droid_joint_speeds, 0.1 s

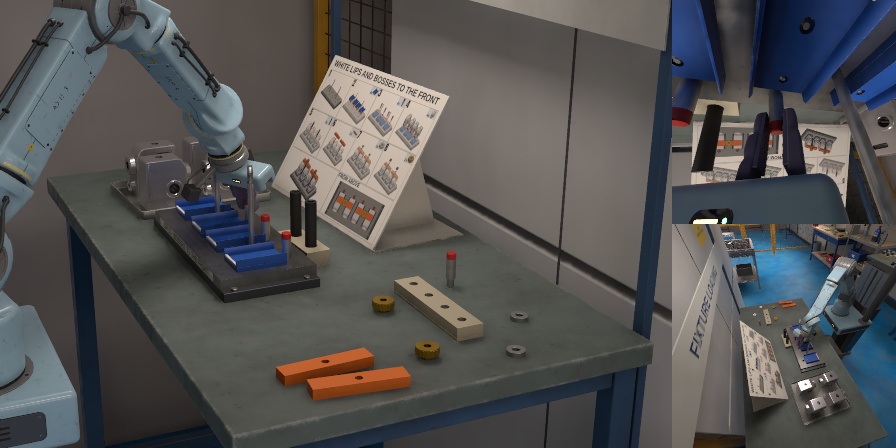R joints -33 40 0 96 -10 25 0, 579 331 77, 34 19 -92, -50 87 0, 15. Torso joints 521. Base. Camera -53 -1456 707, 39 86 -33, 91 -41 0

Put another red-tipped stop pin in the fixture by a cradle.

[0.00, 0.04, 0.00, 0.00, 0.01, -0.04, 0.01, 1.00, 0.000, 0.000, 0.000, 0.00]
